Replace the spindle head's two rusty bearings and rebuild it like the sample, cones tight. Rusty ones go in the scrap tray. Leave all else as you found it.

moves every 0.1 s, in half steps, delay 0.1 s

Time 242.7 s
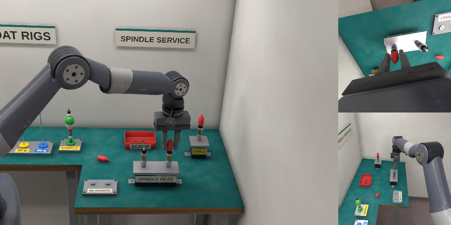C528 R511693548499600499405499469028e439610512

R498498499502392501500
R499498497502392501500
R499498497502392501500
R498500499502392501500
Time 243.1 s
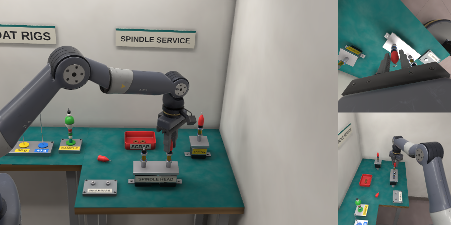C528 R511693548499600500457499410028e439610512

R498498499502394501500
R498498499500392500500
R499498497501392498500
R498498499502392501500
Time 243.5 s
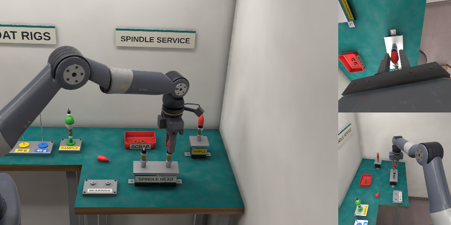C528 R511693548500600499537499407028e439610512

R499498497502394501500
R498500499502392501500
R498498499502394501500
R498498499502392501500
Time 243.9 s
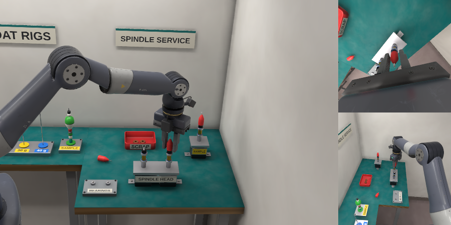C528 R511693548499600500593500462028e439610512

R499498497500392500500
R499498497500394500500
R498498499502392501500
R498498499502392501500
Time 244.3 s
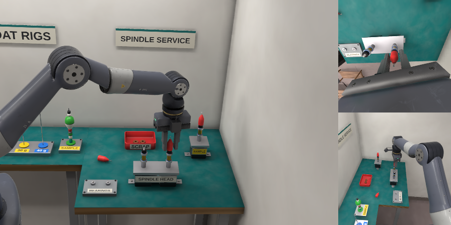C528 R511693548500600499591501542028e439610512

R499498497502392501500
R498498499502392501500
R498500499502394501500
R498500499502392501500
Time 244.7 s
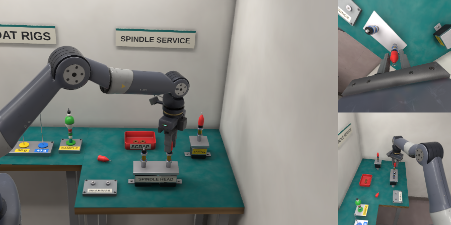C528 R511693548499600499522501598028e439611512

R499498497502400501500
R499498497501438498500
R498498499501478498500
hold
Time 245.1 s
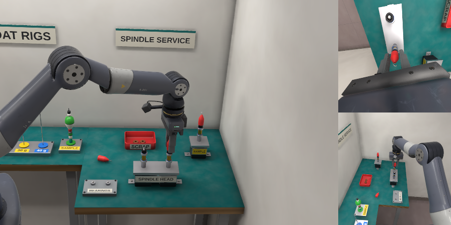C528 R511693548500600499475501597028e439610512

R498498499500500500472
hold
hold
hold
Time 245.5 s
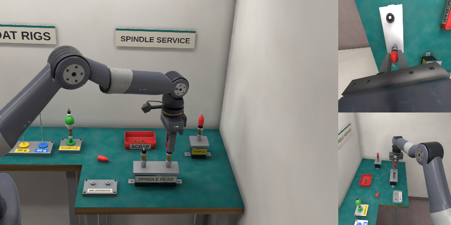C528 R511693548500600499474501597020e439610512

hold
hold
R499500497500544500500
R499500497500588500500
R499500497498602499500
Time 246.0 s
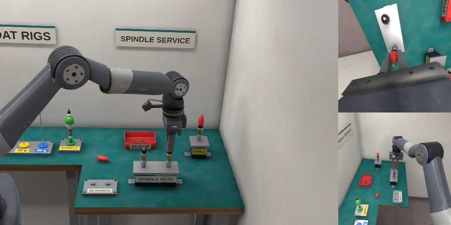C528 R511693548499600500496500600019e439610512

R499500497498602499500
R499500497498602499500
R499500497498602499500
R499500497497602498500
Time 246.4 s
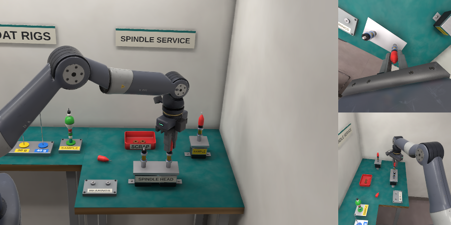C528 R511693548499600501567500574019e439610512

R499500497496602500500
R498500499497602501500
R498500499497602501500
R498500499497602501500
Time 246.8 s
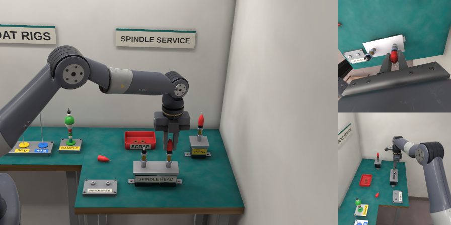C528 R511693548500600500600500506019e439610512

R499500497498602499500
R499500497498604499500
R501500498498602499500
R501500498498604499500
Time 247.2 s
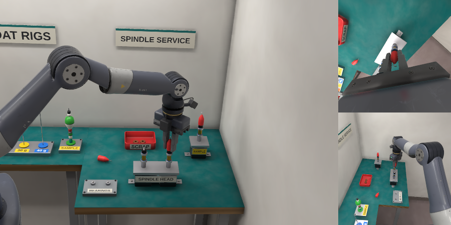C528 R511693548499600500576500435019e439610512

R501500498498604499500
R501500498498604499500
R501500498498602499500
R501500498497602498500
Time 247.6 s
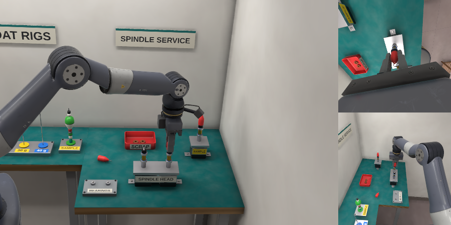C528 R511693548499600500508500400019e439610512

R499500497497604498500
R499500497498604499500
R497500498498604499500
R496500500498604499500
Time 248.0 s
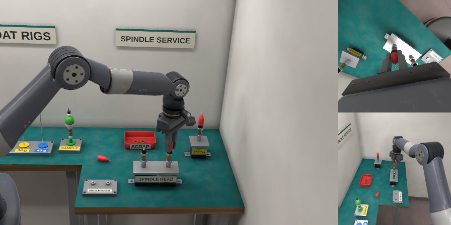C528 R512693548500600500437500422019e439610512

R497500501498606499500
R498500499497604501500
R498500499500598500500
R500500500500562500500
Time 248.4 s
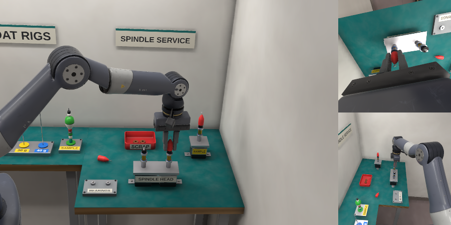C528 R511693548500600499401500488019e439610512

hold
hold
hold
R498500499500502500513
hold
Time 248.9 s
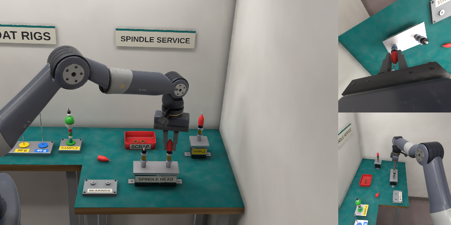C528 R511693548500600500400500506019e439610512

hold
hold
R499494497
R499486497
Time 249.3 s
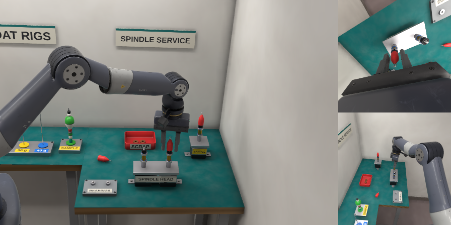C528 R511694548500600500400500507032e439610512

R499472497
R498458499
R498446499
R498440499
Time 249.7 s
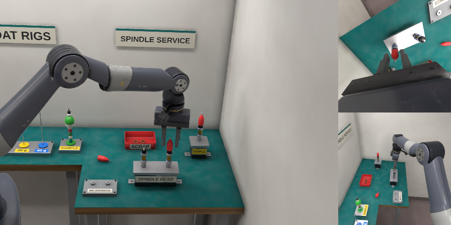C528 R511688548500600500400500507032e438609512

R491444504503494502500
R474454512507482507500
R450476521513474510500
R429496531514470511500
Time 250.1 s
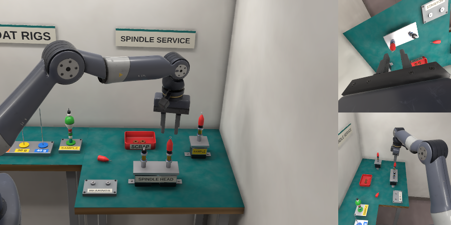C528 R509677549498600502400498500032e436606511

R416506538514468511500
R414508536514468511500
R415508535517468510500
R416508533517468510500
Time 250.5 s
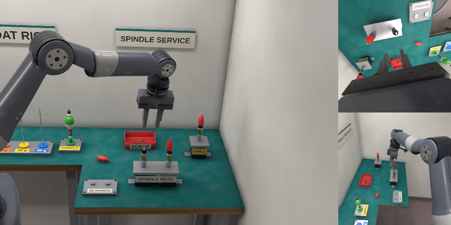C528 R492677557488599511403491476032e428599510

R421510533516468512500
R430514530516468512500
R437518527516468512500
R441522523516468512500
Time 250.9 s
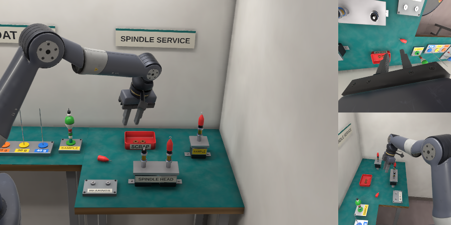C528 R475680565476595518413488452032e423596511

R446526519514468511500
R450530516514468511500
R452538517516468512500
R450550516516468512500
